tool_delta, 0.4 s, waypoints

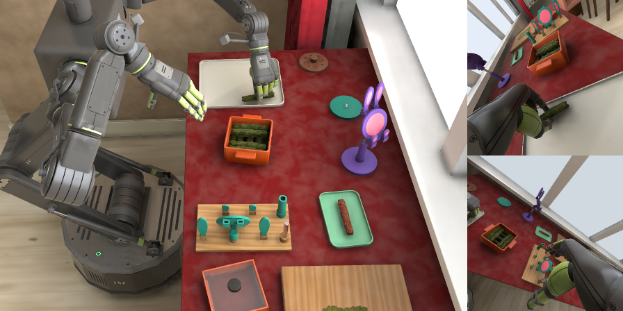R -134 821 845, -1 100 0, 99 1 -11, 96, tips 15 -12 123, 21 106 124, 4 106 125, -13 107 122, -28 104 102. L 75 1118 1205, 0 100 0, -26 0 97, 6, tips 15 -31 124, 16 -60 125, 7 -44 68, -10 -41 60, -21 -40 54. Base. Camera 1142, 0 76 65, 100 0 0

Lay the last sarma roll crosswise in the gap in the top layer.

R501500500500500500500 L525446448500500513494t500495498i500506498m500500496r499498497l500499499 B500500500
